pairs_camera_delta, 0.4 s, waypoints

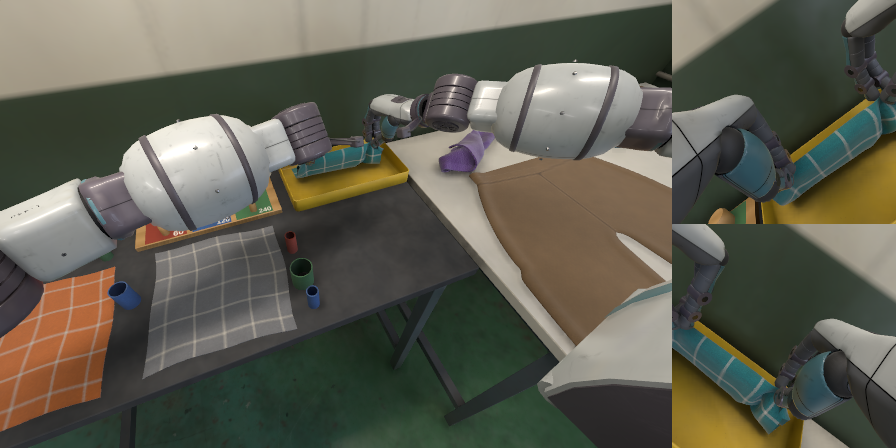R 102 -222 774, -18 41 89, -49 -83 27, 0, tips 23 53 152, 29 72 153, 6 61 152. L -67 -173 734, -5 38 92, 18 91 -36, 0, tips 20 -46 153, 29 -57 153, 6 -60 153. Head -32 49. Camera 530, 0 -66 -75

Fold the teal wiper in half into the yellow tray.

R: position x=+8 y=+27 z=+0 rotation rx=-4.6 ry=+2.0 rz=-1.8 thumb thumb_x=+2 thumb_y=+26 thumb_z=-12 index index_x=-1 index_y=-16 index_z=-6 middle middle_x=+1 middle_y=-6 middle_z=-3 | L: position x=+8 y=+27 z=+0 rotation rx=-5.0 ry=+0.7 rz=-0.6 grip=+1 thumb thumb_x=+5 thumb_y=-28 thumb_z=-12 index index_x=+0 index_y=+17 index_z=-8 middle middle_x=+1 middle_y=+7 middle_z=-4
